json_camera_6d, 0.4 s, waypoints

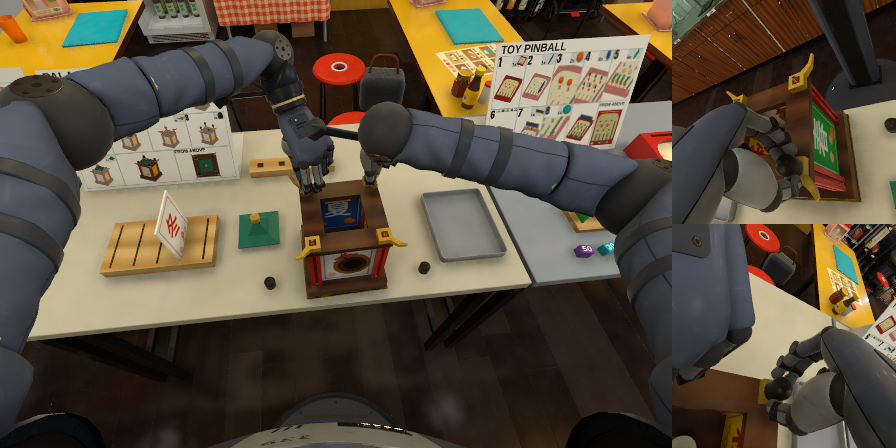R 69 -97 641, 0 56 83, 19 -81 55, 20, tips 15 29 125, 24 64 126, 6 63 125, -10 40 66, -21 39 59. L -61 -83 630, 0 56 83, -54 -70 47, 20, tips 15 -29 124, 24 -63 125, 6 -64 125, -10 -40 66, -22 -40 59. Base. Head 0 56. Camera 694, 0 -56 -83
{"right": {"position": [0.069, -0.097, 0.641], "rotation": [-0.982, -0.160, 0.104, 0.191, -0.812, 0.551], "gripper": 0.020, "thumb": [0.015, 0.029, 0.125], "index": [0.024, 0.064, 0.126], "middle": [0.006, 0.063, 0.125], "ring": [-0.010, 0.040, 0.066], "little": [-0.021, 0.039, 0.059]}, "left": {"position": [-0.061, -0.083, 0.630], "rotation": [-0.840, 0.451, -0.300, -0.542, -0.698, 0.468], "gripper": 0.020, "thumb": [0.015, -0.029, 0.124], "index": [0.024, -0.063, 0.125], "middle": [0.006, -0.064, 0.125], "ring": [-0.010, -0.040, 0.066], "little": [-0.022, -0.040, 0.059]}, "base": [0.000, 0.000, 0.000], "head": [-0.002, 0.978]}

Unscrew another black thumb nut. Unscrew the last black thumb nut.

{"right": {"position": [0.069, -0.098, 0.640], "rotation": [-0.994, 0.088, -0.062, -0.108, -0.822, 0.559], "gripper": 0.002, "thumb": [0.017, 0.045, 0.119], "index": [0.023, 0.055, 0.122], "middle": [0.006, 0.054, 0.122], "ring": [-0.010, 0.040, 0.061], "little": [-0.020, 0.039, 0.056]}, "left": {"position": [-0.060, -0.083, 0.631], "rotation": [-0.639, 0.639, -0.428, -0.769, -0.531, 0.356], "gripper": 0.002, "thumb": [0.016, -0.045, 0.119], "index": [0.023, -0.055, 0.122], "middle": [0.006, -0.056, 0.122], "ring": [-0.010, -0.040, 0.061], "little": [-0.021, -0.040, 0.056]}, "base": [0.000, 0.000, -0.001], "head": [-0.002, 0.978]}
